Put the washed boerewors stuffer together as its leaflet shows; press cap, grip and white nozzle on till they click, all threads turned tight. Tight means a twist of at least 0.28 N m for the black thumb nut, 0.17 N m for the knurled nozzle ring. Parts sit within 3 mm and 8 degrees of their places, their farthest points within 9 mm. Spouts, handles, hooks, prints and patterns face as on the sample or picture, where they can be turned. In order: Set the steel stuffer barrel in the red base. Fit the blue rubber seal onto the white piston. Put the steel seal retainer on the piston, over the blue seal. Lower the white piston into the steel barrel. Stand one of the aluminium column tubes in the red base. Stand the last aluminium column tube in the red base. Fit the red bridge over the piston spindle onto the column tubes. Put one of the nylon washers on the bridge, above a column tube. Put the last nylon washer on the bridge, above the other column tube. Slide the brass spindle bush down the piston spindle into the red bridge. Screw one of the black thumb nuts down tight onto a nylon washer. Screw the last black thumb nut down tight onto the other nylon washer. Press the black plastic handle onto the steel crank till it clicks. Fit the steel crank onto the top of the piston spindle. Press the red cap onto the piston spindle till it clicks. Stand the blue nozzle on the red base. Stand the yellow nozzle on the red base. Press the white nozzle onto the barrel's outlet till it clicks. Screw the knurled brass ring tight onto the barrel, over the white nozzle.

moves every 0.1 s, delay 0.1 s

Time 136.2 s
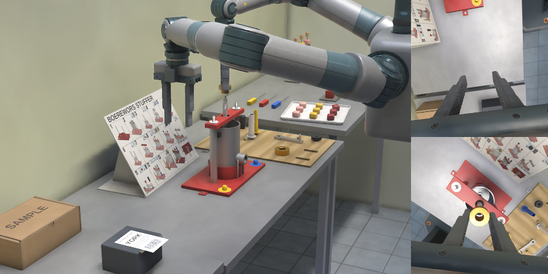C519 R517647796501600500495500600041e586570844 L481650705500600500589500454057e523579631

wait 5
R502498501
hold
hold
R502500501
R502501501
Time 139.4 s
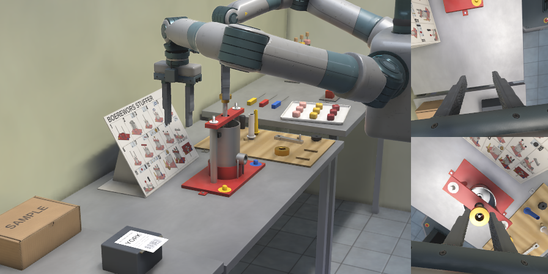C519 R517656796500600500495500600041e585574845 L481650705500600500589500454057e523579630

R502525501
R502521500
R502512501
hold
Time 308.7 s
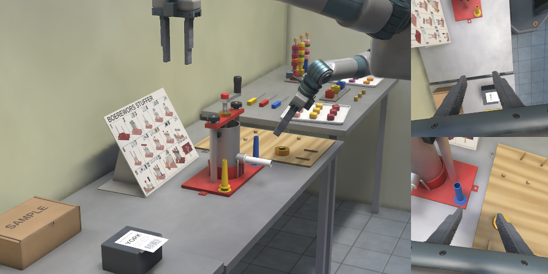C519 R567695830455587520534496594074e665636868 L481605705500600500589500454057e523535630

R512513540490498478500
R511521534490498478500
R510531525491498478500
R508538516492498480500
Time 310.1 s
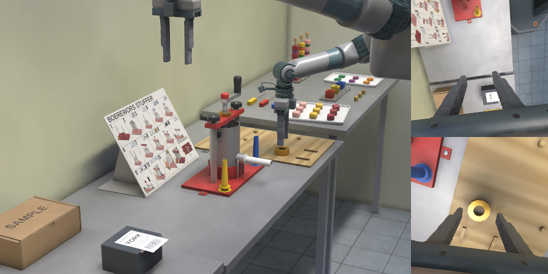C519 R573713848500600500529500596074e653628873 L481605705500600500589500454057e523535630

hold
R501499499
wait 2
R500506499
R500513499
R501522499
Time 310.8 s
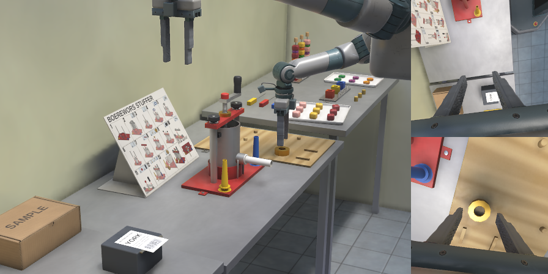C519 R573714848500600500529500596074e653628873 L481605705500600500589500454057e523535630

R501527500
R501525500
R501518500
R501510500
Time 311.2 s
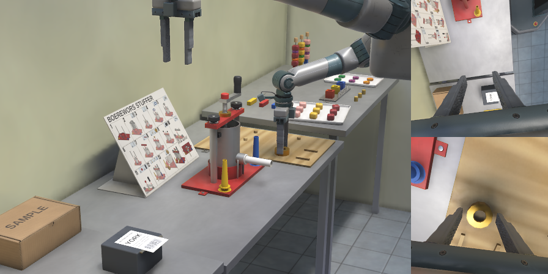C519 R573722848501600500529500596074e652631870 L481605705500600500589500454057e523535630

hold
hold
R501499500500500501460
R501499500500500501460
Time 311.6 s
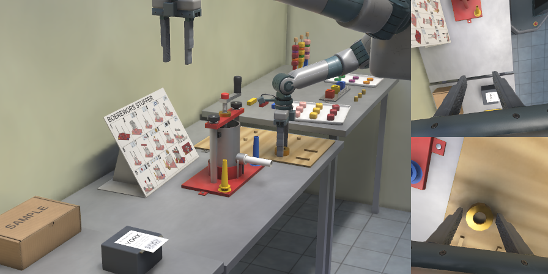C519 R573724848500600500529500596074e652632870 L481605705500600500589500454057e523535630

R501499500500500500460
R501499500500500500490
R501499500500500500490
R501499500500500500490
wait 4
R500493500502499502500
R500485500504498503500
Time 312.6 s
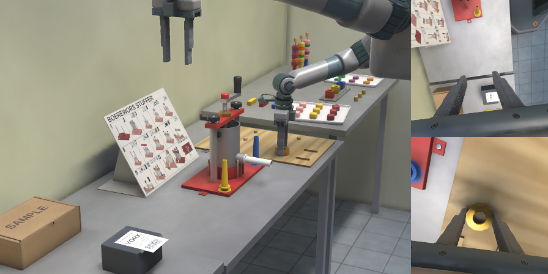C519 R573724848500600500529500596055e652632870 L481605705500600500589500454057e523535630

R499471498508495506500
R498460495512493509500e510493507
R498456487515492512500
R498460479516491513500
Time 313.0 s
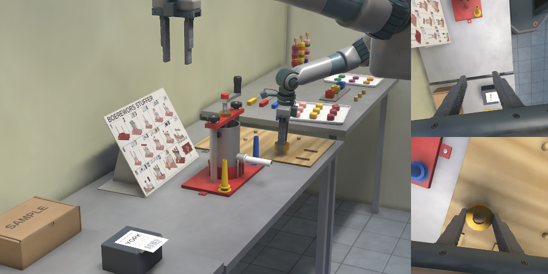C519 R572717847494600508525494597055e654630872 L481605705500600500589500454057e523535630

R498469470517491514500
R498477463518490514500
R497484457518490514500
R497487452518490514500
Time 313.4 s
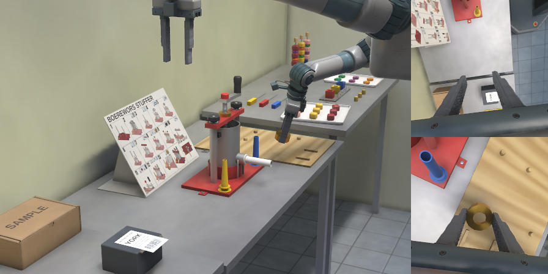C519 R572706839477594525517478596055e656632870 L481605705500600500589500454057e523535630

R498489451517491514500
R498489450517491515500
R499489449517491515500
R499488449518490515500
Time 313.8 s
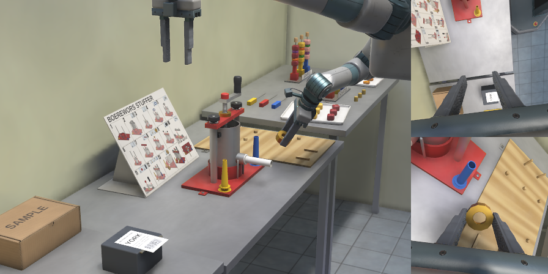C519 R571702823460582540511461591055e653642861 L481605705500600500589500454057e523535630

R499488449518490514500
R499488449518490514500e487530457
R498488448518490514500e496532453
R499488448518490515500e507534449
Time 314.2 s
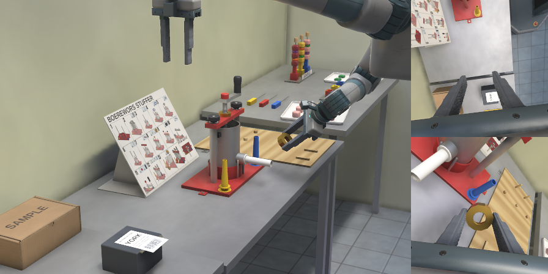C519 R570699807442565550509445583055e648653848 L481605705500600500589500454057e523535630

R500487448518490515500e516533447
R500488448518490515500e521530447
R499491451517490515500e523525450
R497496455517490515500e516519457
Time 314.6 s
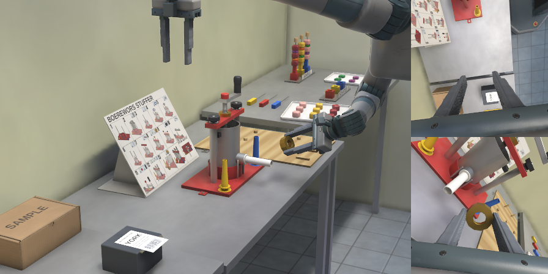C519 R569696789428544554510430571055e652664831 L481605705500600500589500454057e523535630

R493504463518490514500e505513468
R488512470518490514500e493508476
R483522481517490513500e486504483
R480529491515491512500
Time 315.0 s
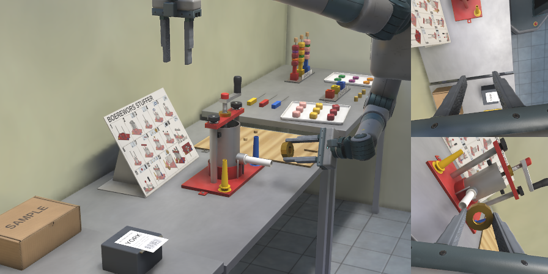C519 R567696776417520552516419556055e655669818 L481605705500600500589500454057e523535631

R483529499511493509500
R488523502507495506500
R494513503
R497505502502499501500
